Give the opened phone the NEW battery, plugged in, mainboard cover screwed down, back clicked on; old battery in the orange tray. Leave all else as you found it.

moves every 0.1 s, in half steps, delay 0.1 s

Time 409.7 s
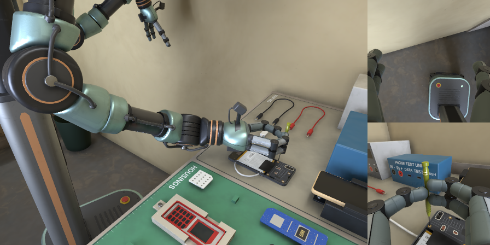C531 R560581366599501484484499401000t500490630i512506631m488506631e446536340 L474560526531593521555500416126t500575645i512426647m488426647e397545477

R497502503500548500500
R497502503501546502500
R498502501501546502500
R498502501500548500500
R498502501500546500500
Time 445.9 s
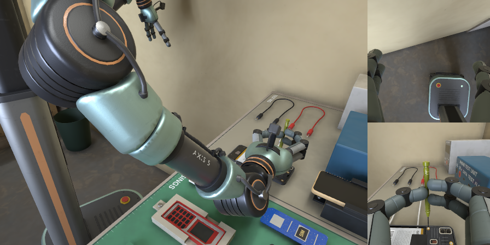C531 R560579368561501579579497439000t500490630i512506631m488506631e471519316 L474560526531593521555500416126t500575645i512426647m488426647e397545477

hold
R498502501
R498504501
R498504501
R498502501500498500500
R498504499
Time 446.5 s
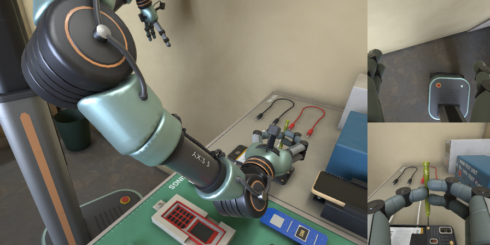C531 R560580368561501579579497439000t500490630i512506631m488506631e471520317 L474560526531593521555500416126t500575645i512426647m488426647e397545477

R498504499
hold
Ri500482486
hold
hold
R496500499500520500500
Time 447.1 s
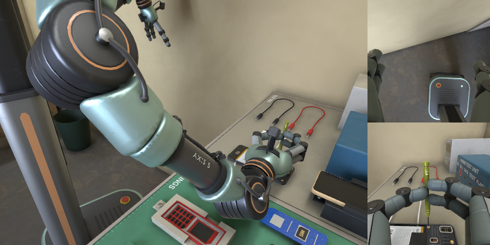C531 R560581368560501580580497440000t500490630i512506631m488506631e472521318 L474560526531593521555500416126t500575645i512426647m488426647e397545477

R494502498500538500500
R492502500500546500500
R494502500500546500500
R494502500500546500500
R496502499500546500500
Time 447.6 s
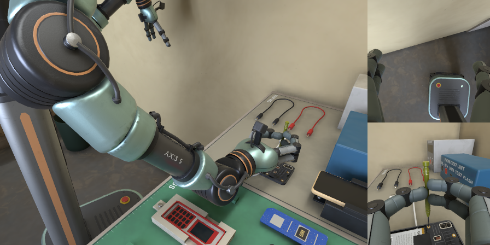C531 R560581368580500560560497420000t500490630i512506631m488506631e462521318 L474560526531593521555500416126t500575645i512426647m488426647e397545477

R496502501499546502500
R496502501499546502500
R496502501500546500500
R496502501500546500500
R496502501499546502500
